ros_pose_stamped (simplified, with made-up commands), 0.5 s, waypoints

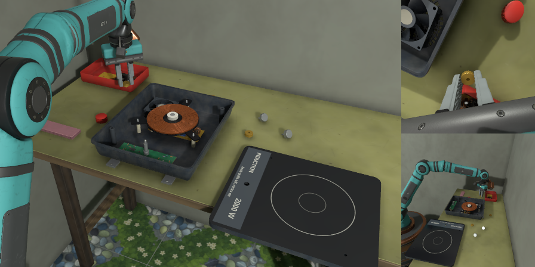R 752 530 66, 1 0 -100, -93 38 -1, 22. Base. Camera 175 -365 639, 57 56 -59, 71 -70 1
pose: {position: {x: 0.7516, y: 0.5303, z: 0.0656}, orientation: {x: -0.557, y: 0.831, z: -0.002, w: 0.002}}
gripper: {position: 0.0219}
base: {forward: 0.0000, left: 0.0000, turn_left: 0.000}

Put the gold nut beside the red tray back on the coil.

pose: {position: {x: 0.7250, y: 0.4752, z: 0.0890}, orientation: {x: -0.845, y: 0.535, z: -0.001, w: 0.003}}
gripper: {position: 0.0000}
